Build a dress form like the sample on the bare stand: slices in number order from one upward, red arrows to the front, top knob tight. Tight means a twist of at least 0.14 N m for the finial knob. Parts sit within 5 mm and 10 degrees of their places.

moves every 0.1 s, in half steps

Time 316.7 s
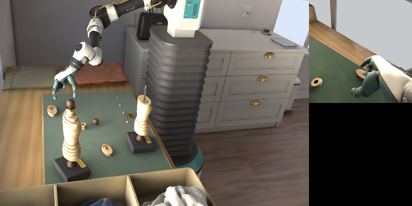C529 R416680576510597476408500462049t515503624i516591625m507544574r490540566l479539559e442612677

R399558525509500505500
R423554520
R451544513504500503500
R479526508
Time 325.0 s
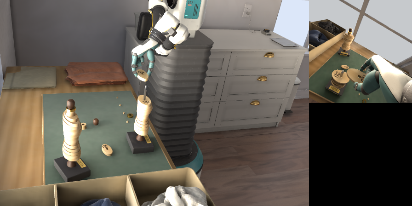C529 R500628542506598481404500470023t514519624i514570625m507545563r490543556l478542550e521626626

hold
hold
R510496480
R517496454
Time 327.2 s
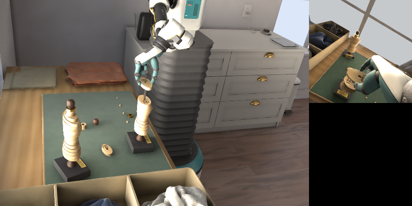C529 R503631528506598481404500471023t514519624i514570625m507545563r490543556l478542550e526614620

R502504504
R502506504
R502506504t503527493
R502504504
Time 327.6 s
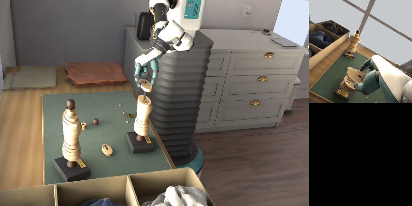C529 R503633528506598481404500471023t514519624i514570625m507545563r490543556l478542550e526615620

hold
hold
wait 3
R504500503500504500500
R505502502500506500500
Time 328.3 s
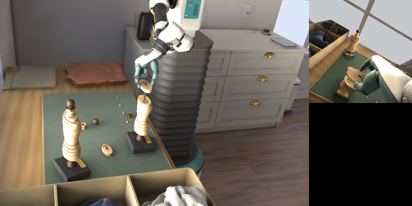C529 R504634528506598481404501472023t514519624i514570625m507545563r490543556l478542550e526615620

R505506502
R501510502
R502518504
R502524504
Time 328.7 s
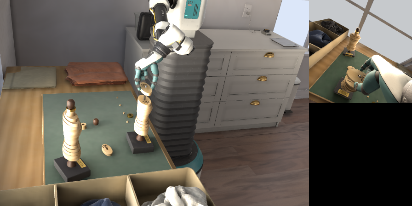C529 R504637527506598480404501473023t514520624i514570625m507545563r490543556l478542550e526616620

R502534504
R502544504
R502538504
R502526504
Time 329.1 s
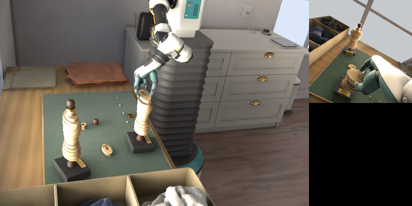C529 R504644527506598481404501473023t514520624i514570625m507545563r490543556l478542550e526619622

R502512504
R502504504
hold
Rt504527493i504475493
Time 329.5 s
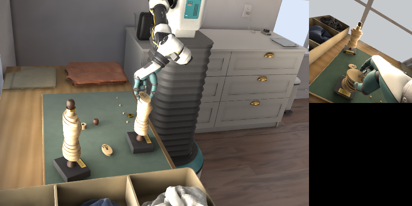C529 R504647527506598480404501473023t514520624i514570625m507545563r490543556l478542550e526620622

hold
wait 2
Rt501513497i502487497
Rt499500500i500499500
Rt500498500i500502500
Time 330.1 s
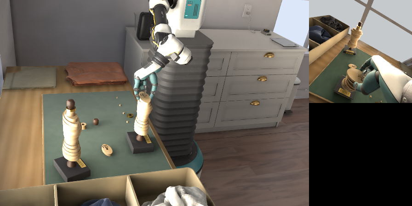C529 R504647528506598481404501473025t515519624i514572626m507545563r490543556l478542550e526620622

Rt500496500i500504500
Rt500491500i500510500m500499503r500499502l500499501
R500494504t500485500i501517500m500499506r500496504l501498505
R493482517498496501500t500489500i501512500r500499505l500498504
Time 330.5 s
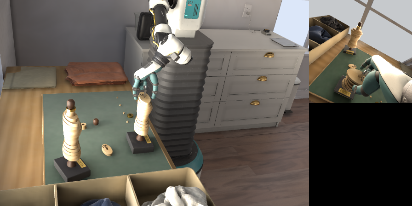C529 R504646528506598480404501473037t515511624i514582626m507544565r490542558l478541552e526620622

R484468530497490499500t501495500m500500506r500499503l501498504
R461452526488476495500m499500506r500501504l500499504
R444442512480462492500t500501500
R436446509474456488500r500501503l500501503
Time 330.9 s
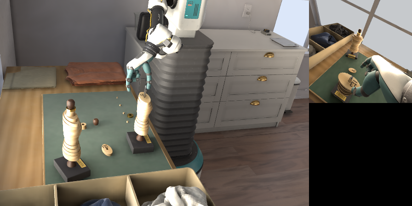C529 R498639531512596475409500459045t515506624i515588626m506543573r490541563l478539557e517627627

R445458516475460485500m500500501r500500502l501500502
R460470522480470487500
R470474521488482490500r500499501
R485484514r500499501
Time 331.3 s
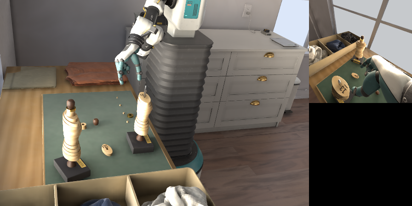C529 R488632535526590466420500440045t515506624i515588626m506543574r490541565l479539559e499633634

R495490507
hold
Rr500500501
hold
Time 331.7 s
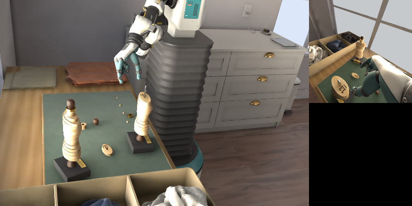C529 R488632535526590466420501440045t515506624i515588626m506543574r490540566l479539559e497633634

B502496500
B509486501
B517472501
R495502494500500500500 B524461502
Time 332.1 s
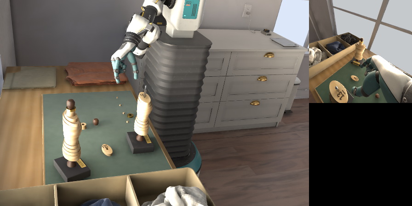C529 R484630530526590465420500440045t515506624i515588626m506543574r490540566l479539559e492633629

B526456502
B523461502
B516472501
B507488501
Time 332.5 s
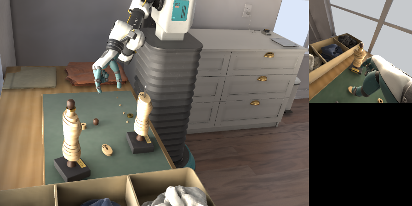C529 R470633514527590467420501440045t515506624i515588626m506543574r490540566l479539559e480633616

hold
hold
hold
hold
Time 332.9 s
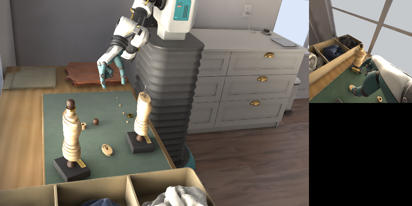C529 R474630517526590465420500439045t515506624i515588626m506543574r490540566l479539559e481633616

hold
hold
hold
hold
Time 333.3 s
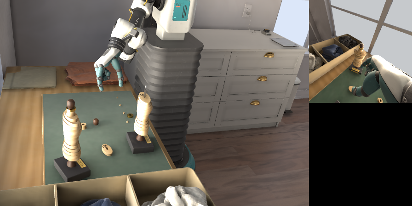C529 R472632516526590466420500439045t515506624i515588626m506543574r490540566l479539559e480633615

hold
hold
R496530502
R494564501497498499500
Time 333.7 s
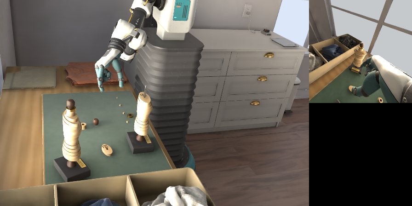C529 R472633516526590466420500439045t515506624i515588626m506543574r490540566l479539559e480633616

R492598502496494497500
R491608500496492497500
R490618503496492497500
R492618502496492495500
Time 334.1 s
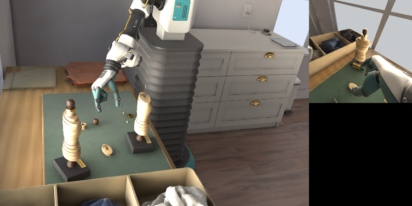C529 R470657516530589465424500435045t515506624i515588626m506543574r490540566l479539559e476640624

R492618502494494496500
R491616500494494496500
R492616502496494497500
R492608502496492497500
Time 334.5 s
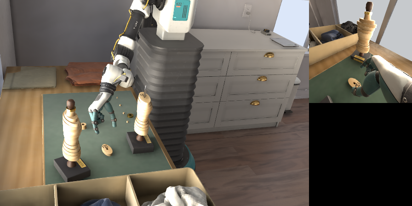C529 R469678515533587465426500432045t515506624i515588626m506543574r490540566l479539559e476645630

R495586503
R496562502
R501530502
R501508502
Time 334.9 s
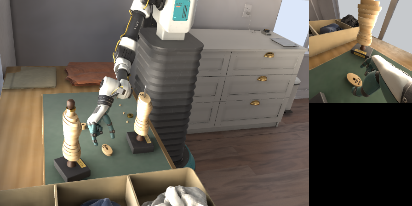C529 R468692515535587464428500431045t515506624i515588626m506543574r490540566l479539559e479646630

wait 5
R501494502
hold
hold
hold
R509506496t500504500i500496500
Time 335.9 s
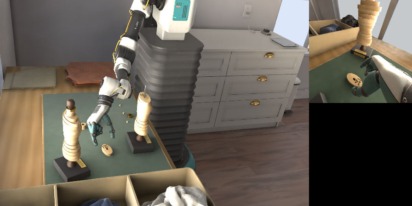C529 R468692515534587464428500431045t515506624i515588626m506543574r490540566l479539559e479646630

R515518490
R519528489t500504500
R515530490t500504500i500496500
R509526496t500504500i500496500
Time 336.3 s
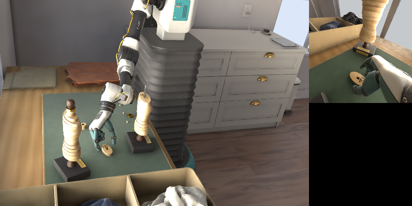C529 R470698512535587464428500431037t515511624i515583626m506543574r490540566l479539559e483644627

R506520499i500496500
R502512504t500503500i500496500
R501504502t500503500i500495500
Rt500504500i500495500
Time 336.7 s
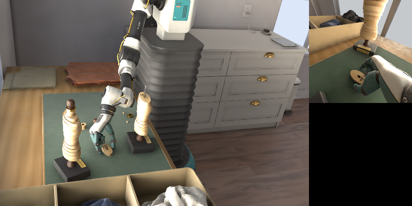C529 R471701512535587464428500431031t515515624i515578626m506543574r490540566l479539559e485644625

R501496502t500504500i500494500
Rt500504500i500494500
Rt500504500i500494500
Rt500504500i500494500
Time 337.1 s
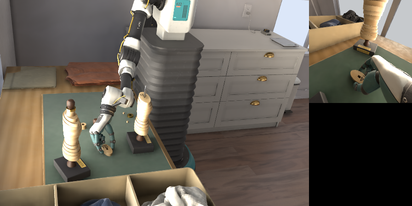C529 R471701512535587464428500431023t515519624i515571626m506543574r490540566l479539559e485644625

Rt500504500i500494500
Rt500504500i500494500
Rt500505499i500494498
Rt502514497i502485496m500500498r500500497l500501498
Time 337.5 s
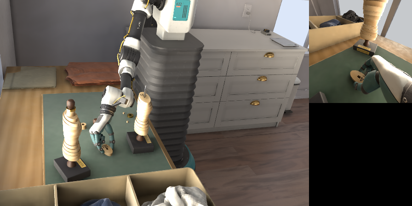C529 R471701512534587464428500431020t515521625i515568626m506543574r490540566l479539559e485644625

Rt502524494i503477492m500500497l500500497
Rt503526492i504475491m500500497
Rt503527492i504474491m500500497r500500497l501500498
Rm500500497l501501498
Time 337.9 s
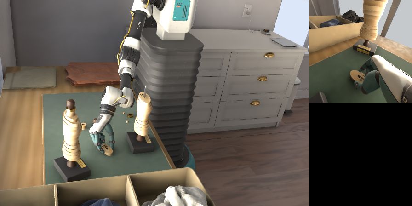C529 R471701512534587464428500431018t515523624i516567625m506544570r490540562l479539556e485644625

Rm500500497r500500497l501501498
Ri504474490m500500497r500500497l500500498
hold
Rm500500497r499500497l500500498
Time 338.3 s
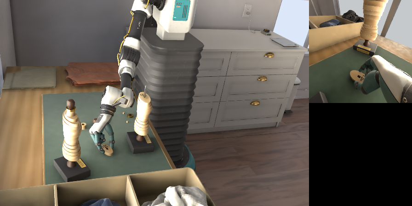C529 R471701512535587464428500431018t515523624i517567626m506544567r491540559l479540554e485644625

R502488504
R500472504500498500500m500500497r500501498l500501498
R492448506
R478424510499496498500
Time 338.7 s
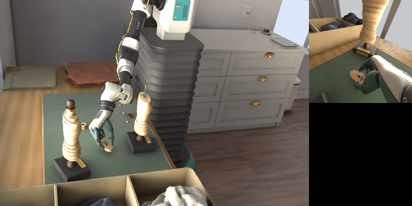C529 R470695513535587465429500430018t515523624i517567626m506544564r490541557l479541552e483644627

R466408521499494498500m500501499r499501499l500501499
R457396531
R472390540
R501386544500502500500r500502499
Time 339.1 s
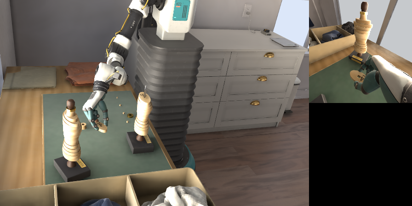C529 R463675519536586465430500428018t515523624i517567626m506545563r490542556l478541551e469644634

R530384543500504500500
R547384542500508500500
R557386539500512500500
R561390540502516499500
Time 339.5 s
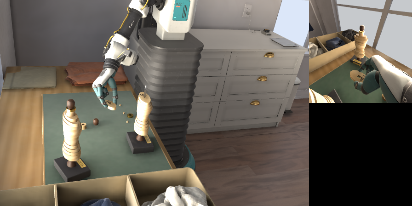C529 R472654526533586462426500433018t515523624i517567626m506545563r490543556l478542551e466644636

R568394541502520499500
R573396541500524500500
R580408542500526500500t504526492
R586422541500528500500
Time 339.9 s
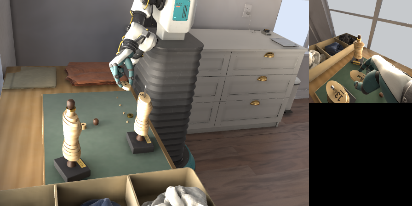C529 R486635534527586458416500446018t515523624i517567626m506545563r490543556l478542551e483646630

R583440538502524499500
R568460532502516499500
R545476520500508500500
hold
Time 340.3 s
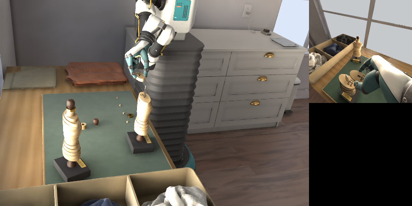C529 R498628538523586455411500454018t515523624i517567626m506545563r490543556l478542551e505646626

R506494504
hold
Rt505526492
hold
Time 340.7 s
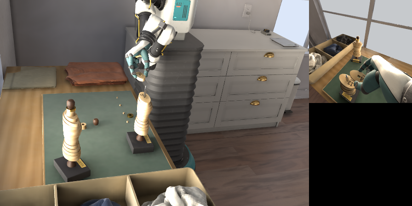C529 R498628538523586455411500454018t516523624i517567626m506545563r490543556l478542551e506646626

hold
hold
hold
R502498504
hold
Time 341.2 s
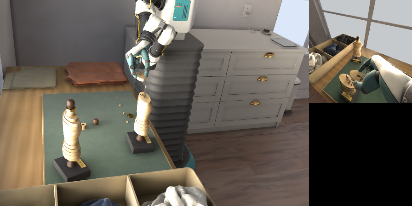C529 R498629538523586455411500454018t517523624i517567626m506545563r490543556l478542551e506646626

R502498504
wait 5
Rt502526492
hold
hold
R511496486500496500500
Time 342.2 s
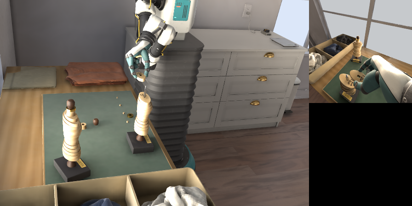C529 R498629538523586455411500454018t517523624i517567626m506545563r490543556l478542551e506646626

R522496467500492500500
R530498457
R530498457500496500500
R524498471
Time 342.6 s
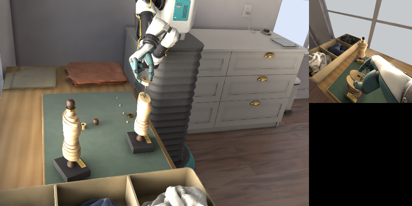C529 R503629530525587457413500451018t517523624i517567626m506545563r490543556l478542551e509643623

R513498485
R504500498
R501500502
hold
